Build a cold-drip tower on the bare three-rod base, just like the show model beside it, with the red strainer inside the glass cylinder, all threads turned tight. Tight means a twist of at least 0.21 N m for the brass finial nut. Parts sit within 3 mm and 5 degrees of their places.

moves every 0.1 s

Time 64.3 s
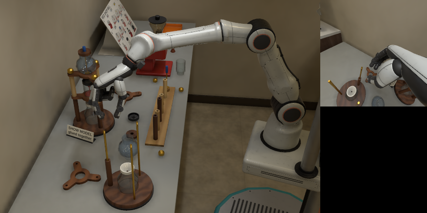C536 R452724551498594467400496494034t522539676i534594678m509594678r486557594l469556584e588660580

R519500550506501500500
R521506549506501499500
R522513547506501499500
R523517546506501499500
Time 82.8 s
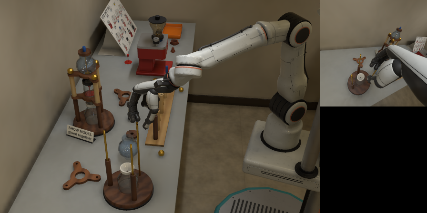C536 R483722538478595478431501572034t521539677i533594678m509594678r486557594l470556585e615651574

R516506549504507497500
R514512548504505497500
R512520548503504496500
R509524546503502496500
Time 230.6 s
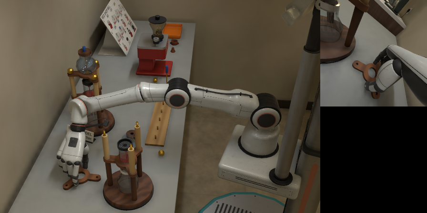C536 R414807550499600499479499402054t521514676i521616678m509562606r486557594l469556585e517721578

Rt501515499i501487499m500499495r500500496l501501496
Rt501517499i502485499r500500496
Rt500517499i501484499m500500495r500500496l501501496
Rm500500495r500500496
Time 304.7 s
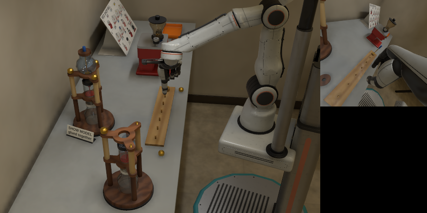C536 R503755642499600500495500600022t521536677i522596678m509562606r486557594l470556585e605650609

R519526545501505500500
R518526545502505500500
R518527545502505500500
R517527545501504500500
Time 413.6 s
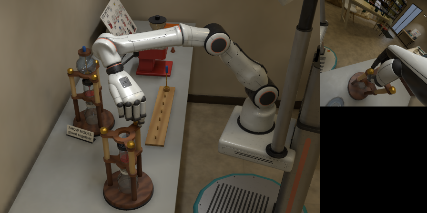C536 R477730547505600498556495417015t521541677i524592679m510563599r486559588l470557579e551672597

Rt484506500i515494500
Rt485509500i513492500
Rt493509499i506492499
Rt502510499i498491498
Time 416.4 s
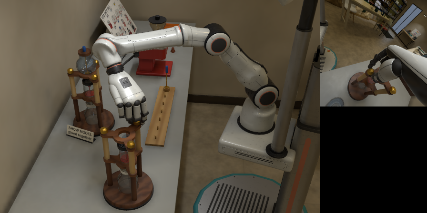C536 R477730547505600498556495417000t507553677i537583679m510563599r486559588l470557579e551672597

Rt511505499i493492497
Rt512506498i493492496
Rt512507497i493491496
Rt512508497i494490496
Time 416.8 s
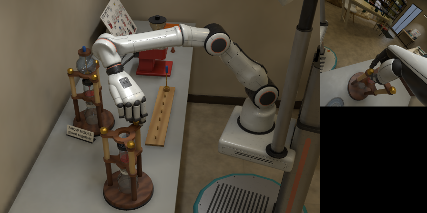C536 R477730547505600498556495417006t514548677i529587679m510563599r486559588l470557579e551672597

Rt511509497i495489497
Rt510511497
Rt505498500i498501500
Rt503495500i500504500
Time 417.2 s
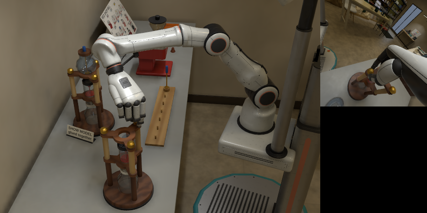C536 R477731547505600497556495417009t520545677i522588679m510563599r486559588l470557579e551672597

Rt501495500i500504500
Rt495498500i506502500
Rt487502500i512498500
Rt483507500i515494500
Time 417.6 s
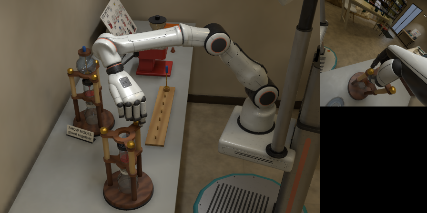C536 R477730547505600498556495417015t515542677i529591679m510563599r486559588l470557579e551672597

Rt486509500i512492500
Rt496509500i505492499
Rt505510499i498490498
Rt509511499i494488497
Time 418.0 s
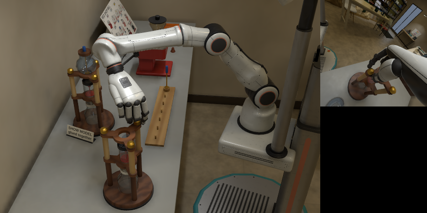C536 R477730547505600498556495417001t504551677i541583679m510563599r486559588l470557579e551672597

R501499501t509506499i494490497
Ri494491497
Rt509505499i494492497
Rt510506498i494492496
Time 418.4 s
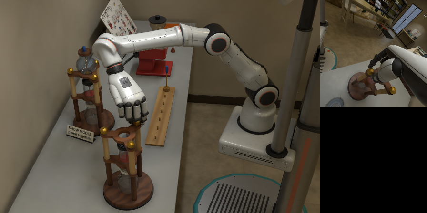C536 R477730547505600498556495417001t509551677i536584679m510563599r486559588l470557579e551672597

Rt511506498i493492496
Rt511507497i492491496
Rt511508497i493490496
Rt510509497i494489497
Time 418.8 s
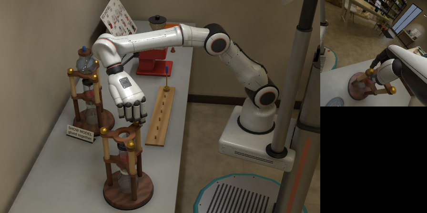C536 R477731547505600498556495417007t516547677i527587679m510563599r486559588l470557579e551672597

Rt509511497i496489497
Rt505499500i497500500
Rt503497500i499503500
Rt502495500i500504500
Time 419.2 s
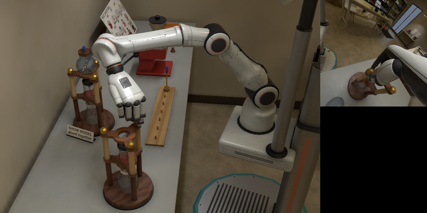C536 R477730547505600498556495417011t522544677i522589679m510563599r486559588l470557579e551672597

Rt497497500i503503500
Rt490500500i510500500
Rt484505500i514496500
Rt484509500i514492500
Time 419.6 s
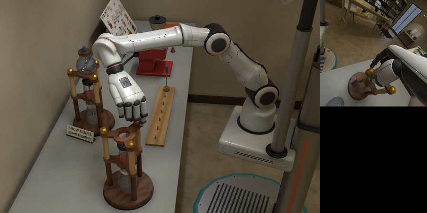C536 R477730547505600498556496417013t511543677i533590679m510563599r486559588l470557579e551672597

Rt492509499i508492499
Rt501510499i500491498
Rt508511499i495489497
Rt509510499i494488497
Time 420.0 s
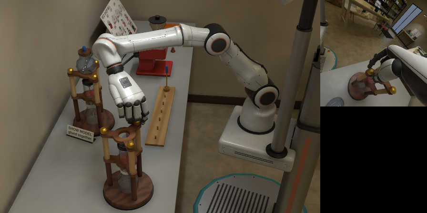C536 R477730547505600498556495417000t506554677i539583679m510563599r486559588l470557579e551672597

R501499501t509505500i495491498
Rt509504499i494491497
Rt510504499i494492497
Rt511504498i493492496
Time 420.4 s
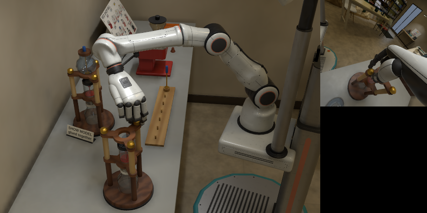C536 R477730547505600498556495417000t508552677i535584679m510563599r486559588l470557579e551672597

Rt513505498i493492496
Rt514506498i493491496
Rt513508498i493490497
Rt513509498i495489497
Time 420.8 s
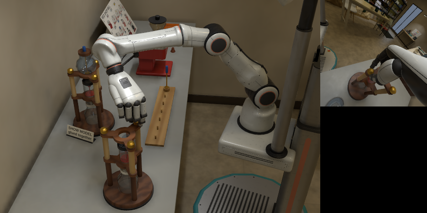C536 R477731547505600498556496417006t514548677i526587679m510563599r486559588l470557579e551672597

Ri497489497
Rt507497500i498502500
Rt506494500i499505500
Rt504494500i501505500
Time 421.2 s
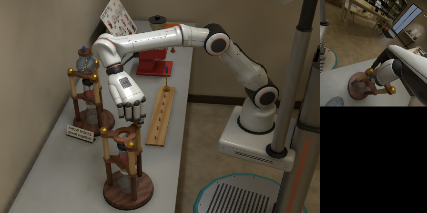C536 R477731547505600498556496417012t521544677i522590679m510563599r486559588l470557579e551672597

Rt494498500i507502500
Rt486503500i513497500
Rt483508500i515493500
Rt489509500i511492500
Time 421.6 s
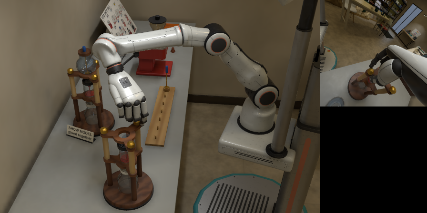C536 R477730547505600498556496417010t508545677i536589679m510563599r486559588l470557579e551672597

Rt497509500i503491499
Rt505510499i496490498
Rt509511499i494488497
Rt509506499i494491497
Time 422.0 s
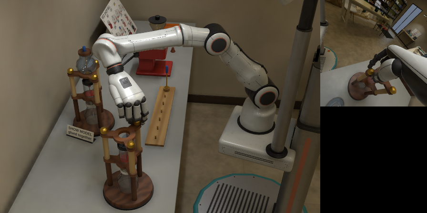C536 R477731547505600498556495417000t506554677i538582679m510563599r486559588l470557579e551672597

Rt509505499
Rt510505499i495492497
Rt511504499i494492497
Rt513504498i493492496
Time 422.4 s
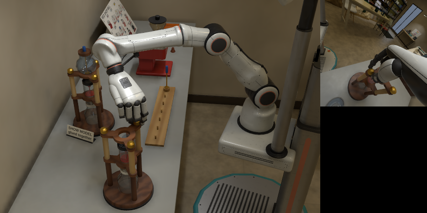C536 R477731547505600498556495417000t507553676i536584679m510563599r486559588l470557579e551672597

Rt514505498i492492496
Rt515506498i493491496
Rt515508498i494490497
Ri496489497
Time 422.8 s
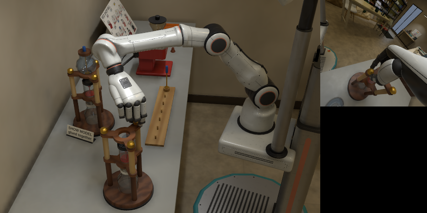C536 R477731547505600498556495417006t514548676i525587679m510563599r486559588l470557579e551672596

Rt509508498i498490497
Rt507501500i499498499
Rt507494501i499505500
Rt507493501i500506500
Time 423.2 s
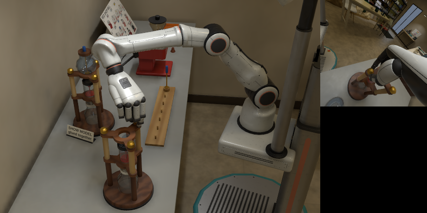C536 R477731547505600498556496417010t519545677i522589679m510563599r486559588l470557579e551672597

hold
hold
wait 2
Rm500500501
Rt499500500i499500500m499498506r500498504l500500502
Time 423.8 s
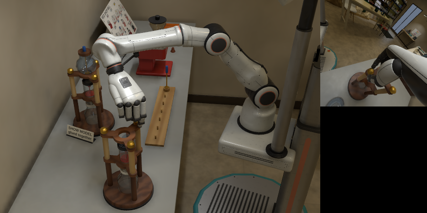C536 R477730547505600498556496417016t522541677i522593678m510563599r486559588l470557579e551672597

Rr500497505
Rt499499500i499501500m499499504r500498505l500499502
R502495501t500495499i500504499l500500502
R503491502l500500502
